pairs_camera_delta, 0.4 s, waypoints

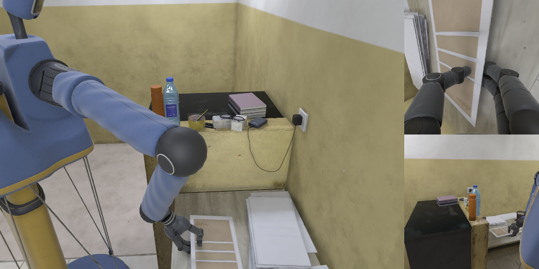R -25 471 1208, 57 71 41, -82 53 22, 5, tips 0 -12 174, 15 15 179, -15 15 179. Camera 1010, -2 -88 -47

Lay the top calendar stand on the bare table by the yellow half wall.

position x=-2 y=-1 z=+1 rotation rx=+0.1 ry=-0.2 rz=+0.3 grip=+6 thumb thumb_x=+0 thumb_y=-5 thumb_z=+1 index index_x=+0 index_y=+0 index_z=-2 middle middle_x=+0 middle_y=+0 middle_z=-2
